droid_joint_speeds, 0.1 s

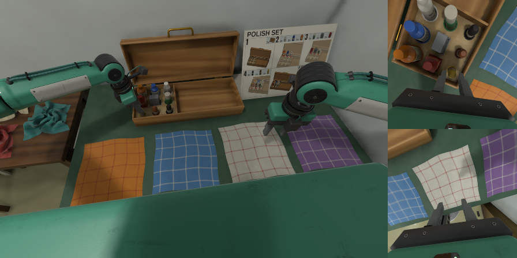R joints 58 75 -63 141 81 -93 72, 362 -310 949, 1 0 -100, -15 -99 0, 45. L joints 80 40 -94 99 83 -71 -16, 597 156 869, 4 -17 -99, -96 -27 0, 30. Torso joints 637. Base. Head -8 58. Camera 123 -11 1414, 52 -7 -85, -14 -99 0

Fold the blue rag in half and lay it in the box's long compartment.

[0.01, -0.28, -0.05, 0.02, -0.09, -0.10, -0.17, 0.59, 0.13, 0.05, 0.09, 0.11, 0.11, -0.16, 0.05, 0.73, 0.000, 0.000, 0.000, 0.00, 0.00, 0.00]
